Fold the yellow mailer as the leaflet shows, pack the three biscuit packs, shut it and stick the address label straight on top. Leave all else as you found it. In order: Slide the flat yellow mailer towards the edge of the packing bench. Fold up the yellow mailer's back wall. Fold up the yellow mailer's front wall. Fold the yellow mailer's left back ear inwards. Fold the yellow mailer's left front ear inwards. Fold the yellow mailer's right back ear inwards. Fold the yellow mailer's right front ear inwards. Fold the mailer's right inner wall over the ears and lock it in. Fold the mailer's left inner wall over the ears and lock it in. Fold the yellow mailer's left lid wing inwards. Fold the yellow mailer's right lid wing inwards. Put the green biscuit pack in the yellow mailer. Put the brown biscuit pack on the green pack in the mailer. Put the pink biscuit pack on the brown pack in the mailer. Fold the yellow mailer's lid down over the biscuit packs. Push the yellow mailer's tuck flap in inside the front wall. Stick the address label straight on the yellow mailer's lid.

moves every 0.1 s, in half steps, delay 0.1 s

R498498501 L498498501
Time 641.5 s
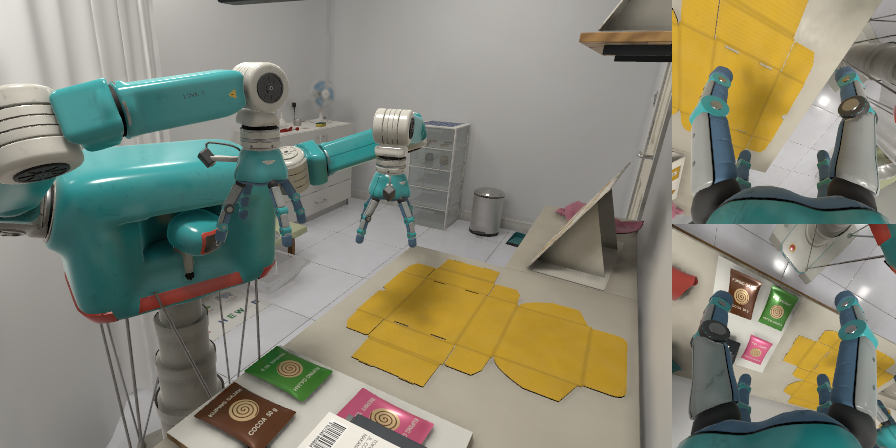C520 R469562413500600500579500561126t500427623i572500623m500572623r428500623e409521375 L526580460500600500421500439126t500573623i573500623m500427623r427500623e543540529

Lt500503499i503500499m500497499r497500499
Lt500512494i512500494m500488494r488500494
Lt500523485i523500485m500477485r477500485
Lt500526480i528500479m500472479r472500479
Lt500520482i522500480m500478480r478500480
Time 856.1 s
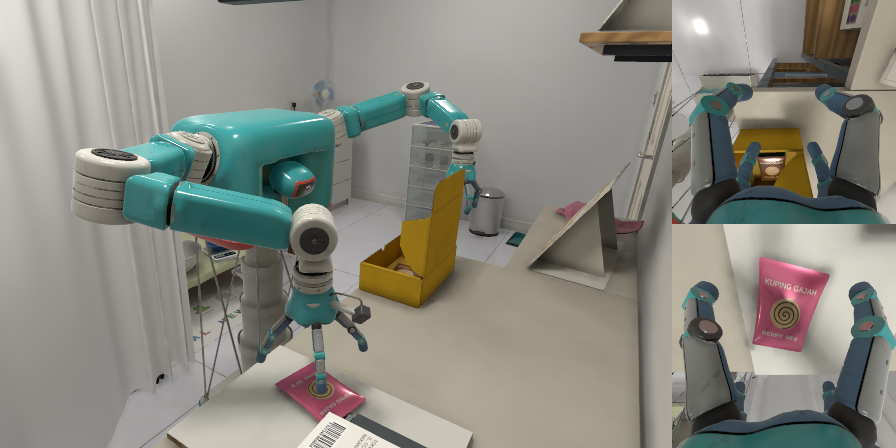C520 R491610396500600500402500481126t500417617i583500617m500583617r417500617e419541396 L590594551502600499598498521089t500551623i551500623m500449623r449500623e564524618

hold
hold
R499530503500524500500
R499562503500542500500
R503562498500532500500
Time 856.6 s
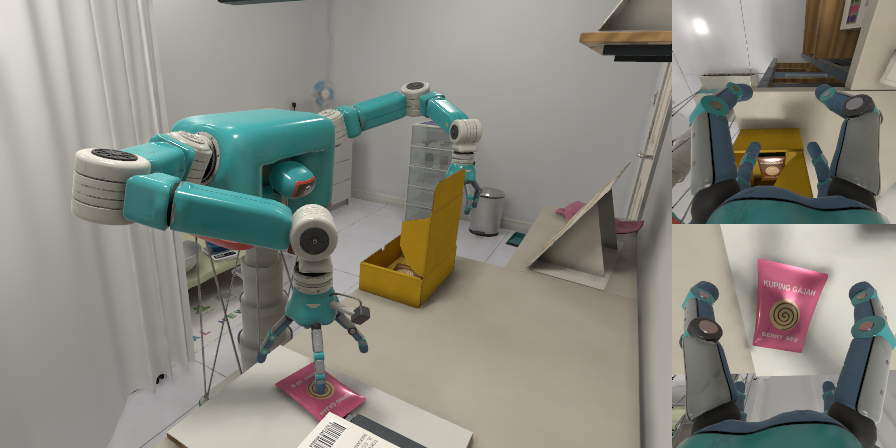C520 R491613396500600500401500488126t500417617i583500617m500583617r417500617e419542396 L590594551502600499598498521089t500551623i551500623m500449623r449500623e564524618

R507544493
R507534493
R506532491
R504518495
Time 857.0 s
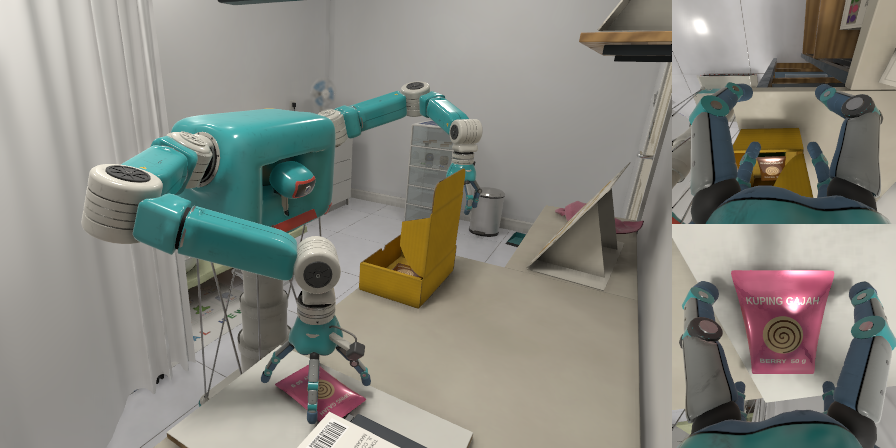C520 R492624395500600500400500502126t500417617i583500617m500583617r417500617e423548396 L590594551502600499598498521089t500551623i551500623m500449623r449500623e564524618

R501504497
R500498500
hold
Rt500504503i497500502m500495503r504500503
Rt500512506i489500506m500487506r512500506
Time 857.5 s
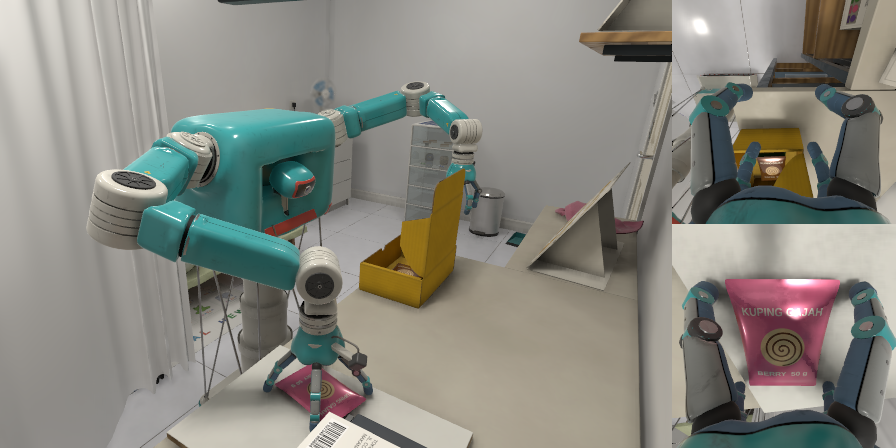C520 R493627394500600500400500502126t500417617i583500617m500583617r417500617e424550396 L590594551502600499598498521089t500551623i551500623m500449623r449500623e564524618

Rt500512506i489500506r513500506
Rt500510504i489500505m500489504r513500504
Rt500506502i490500502m500489502r509500502
Rt500505501i486500501m500488501r512500501
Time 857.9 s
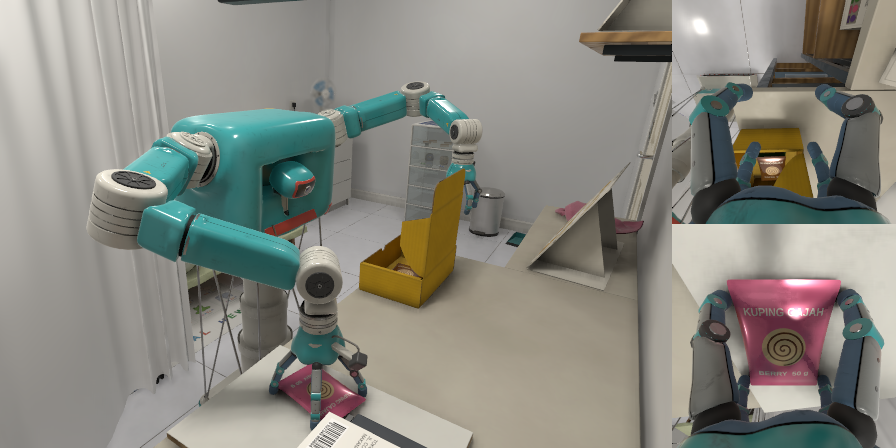C520 R493627394500600500400500502126t500428623i573500622m500572622r428500622e424549396 L590594551502600499598498521089t500551623i551500623m500449623r449500623e564524618

Rt500498499i495500502m500495502r506500502
Rt500501500i490500504m500489504r514500504
R498498501t500507502i483500505m500481505r521500505
Rt500509503i481500505m500479505r523500505
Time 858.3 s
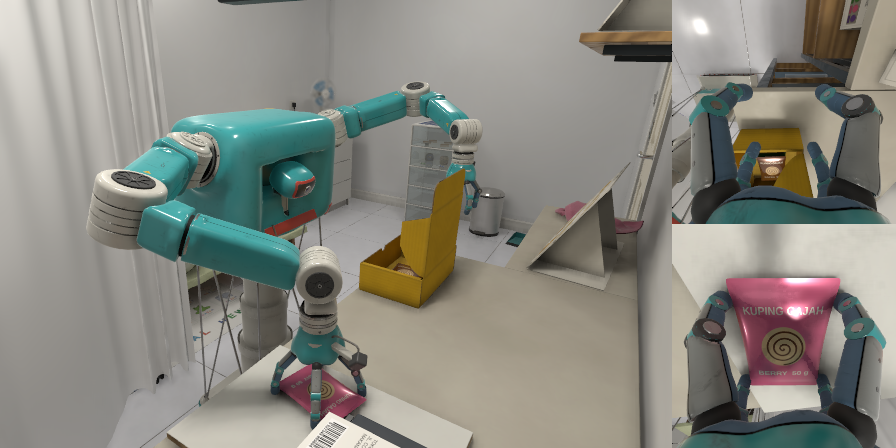C520 R493627394500600500400500501126t500428622i570500623m500570622r429500622e424549396 L590594551502600499598498521089t500551623i551500623m500449623r449500623e564524618

hold
Ri483499504r522499505
Ri483499504m499480504r522499504
Ri483499504m499480504r522499504
Ri483499504m499480504r522499504
Ri483499504m499480504r522499504
Ri483499504m499480504r522499504
Ri483498504m499481504r522498504
Ri483498504m499481504r522498505
Ri483498504m498481504r522498505
Ri483498504m498481504r522498505
R498496501i483498504m498481504r522498504
R496476505i484498504m498481504r522498504
